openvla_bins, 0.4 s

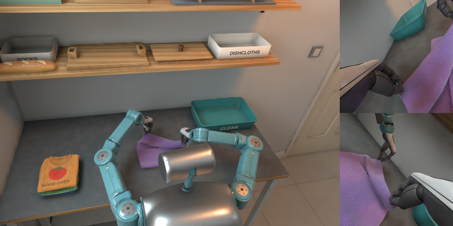R 78 165 1463, -10 64 76, -43 -72 55, 0, tips 13 42 124, 21 45 124, 4 53 127. L -136 113 1556, -5 76 65, -49 55 -68, 0, tips 15 -39 125, 23 -53 126, 3 -53 126. Base. Camera 1950, 7 -76 -64

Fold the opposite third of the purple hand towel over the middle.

124 101 136 123 128 127 0 128 128 128 128 128 128 128 128 128 116 116 105 134 103 106 0 128 128 128 128 128 128 128 128 128 128 128 128
